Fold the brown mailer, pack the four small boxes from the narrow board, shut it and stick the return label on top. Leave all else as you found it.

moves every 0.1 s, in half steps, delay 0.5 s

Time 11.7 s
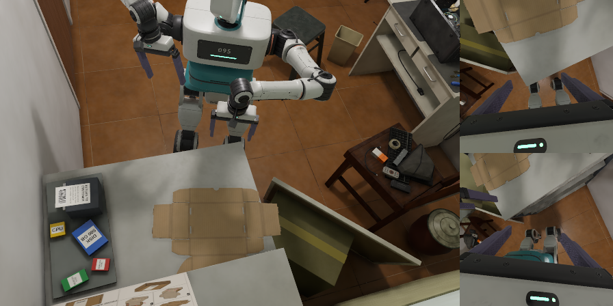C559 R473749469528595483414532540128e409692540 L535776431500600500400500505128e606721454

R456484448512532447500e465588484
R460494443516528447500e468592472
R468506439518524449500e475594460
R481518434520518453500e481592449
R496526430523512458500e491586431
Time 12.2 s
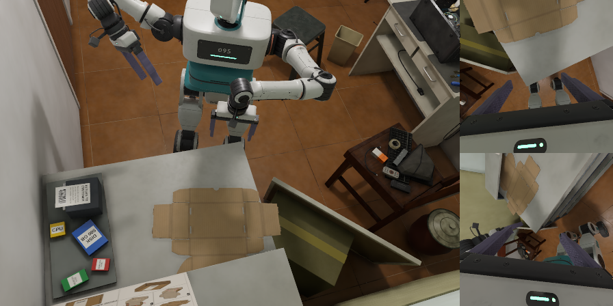C559 R461737456556575465457562565128e396712545 L535776431500600500400500505128e606721454

R507538423518506469500e499580420
R510554415507500488500e509570417
R513566411494496505500e519560410
R523574408488494516500e527552408
R534578409489492522500e537544406
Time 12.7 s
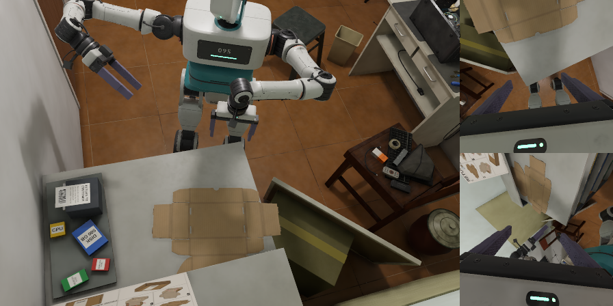C559 R451737440578546458507560580128e388738536 L535776431500600500400500505128e606721454

R547576413490490525500e544534406
R560574418490488527500
R567568425490486530500
R572562432491486533500
R575556438490486535500 L500500500
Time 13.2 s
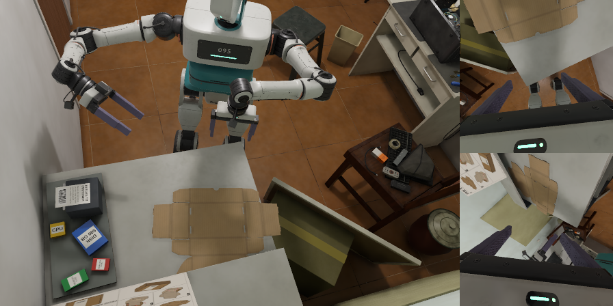C559 R454752417582541461511555582128e392757511 L535776431500600500400500505128e606721454

R575550445488484536500
R571542450486484537500e574490433
R567534455484484538500
R563528462486484539500
R556520467486486537500
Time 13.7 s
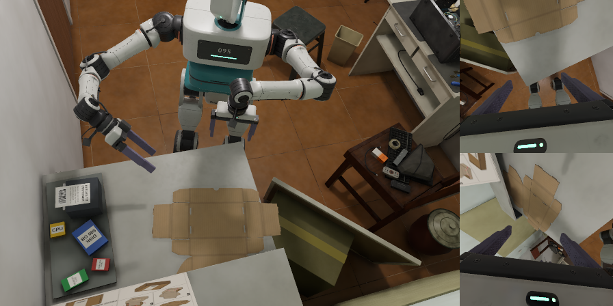C559 R471772395575559468485561578128e407762484 L535776431500600500400500505128e606721454

R551512471484486535500e566476464
R544506473485488534500e567480470
R542500476486490532500
R536498482487490528500
R529494484488490526500
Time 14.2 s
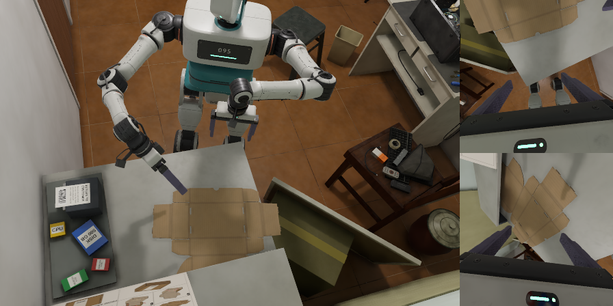C559 R491783381555578472452558566128e427757465 L535776431500600500400500505128e605721454

R523492485489494522500
R519492487490496517500e537488490
R514494491492496514500
R511494495495496511500
R507494498497498508500
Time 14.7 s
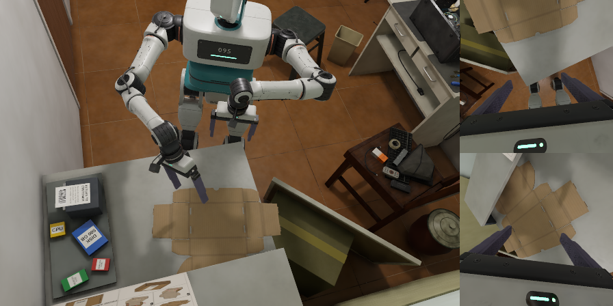C559 R503785374533589467429546553128e444750457 L535776431500600500400500505128e606721454

hold
R501500498499500502500
hold
hold
hold
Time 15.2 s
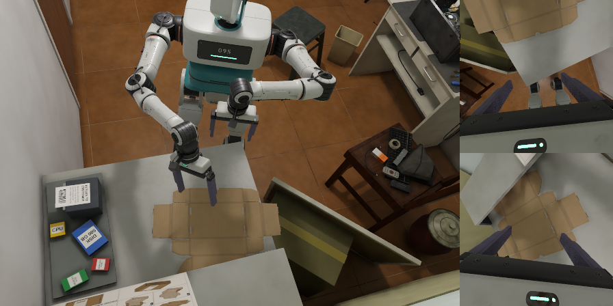C559 R508783371520590462419537546128e453746455 L535776431500600500400500505128e606721454

R500532500500500500460 L507508460496480509460
R500564500500500500460 L515516422491458519460
R500578500501500498460 L518518407491450523460
R500568500 L517518406489450522500
R499540502498500499460 L516520407489452522500
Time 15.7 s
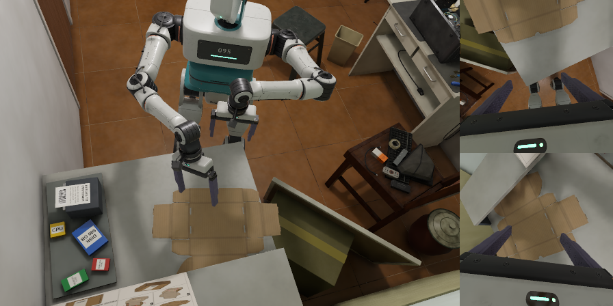C559 R509782371518590461418536545128e454745455 L535776431500600500400500505128e606721454

R499514502500500500460 L517524409489452522460
R500502500500500500460 L519530410490452525460
R503498500500498500460 L518538411491454526460
R500500500500500500467 L515544415494458525460e513534499
L516548417497460525460e507536498
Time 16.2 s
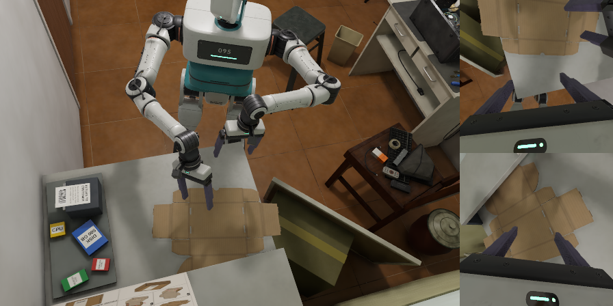C559 R509797371518590461419536545088e452753456 L538780412486599491405484472111e612726454

Re503506500 L516552420496460526460e505540496
L514550426497464525460e503538500
L507532456498478516460
L501508486498492506460
L498498499497500500465
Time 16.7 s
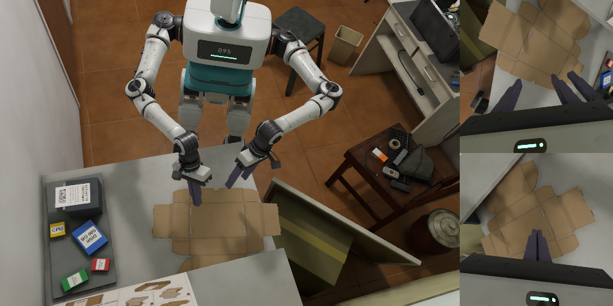C559 R509799371519590461418536545000e451754456 L542789388471593476432463437066e617735454

hold
hold
hold
hold
hold
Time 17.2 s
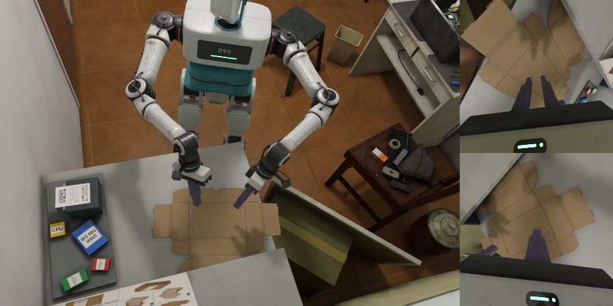C559 R508799371519590461419536545000e451755456 L545799373463587467457453423013e617743454

hold
L497500500
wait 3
Re496488499
Re491474499
R500498500e491470499
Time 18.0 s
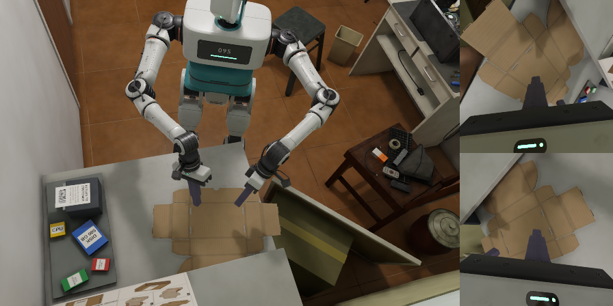C559 R509799371519590461419536545000e451755456 L544799373463587466457452424000e617743454

Re491464499
Re490462500
Re494466498
Re497472500 Le498496499
hold
hold
